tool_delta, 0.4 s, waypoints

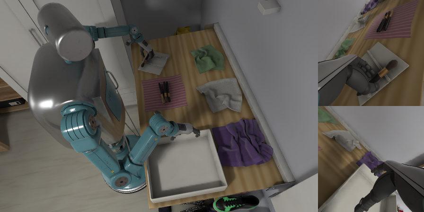R 21 963 440, 0 100 0, 98 0 18, 96, tips 15 -12 123, 21 106 124, 4 106 125. L -206 1098 1132, -16 98 6, -91 -17 38, 27, tips 15 -26 124, 21 -68 125, 4 -68 125. Base. Camera 1915, -9 84 54, 99 11 0

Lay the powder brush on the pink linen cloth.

Rt500500500i500500500m500500500 L500498510500500500499t500500500i500501500m500500500
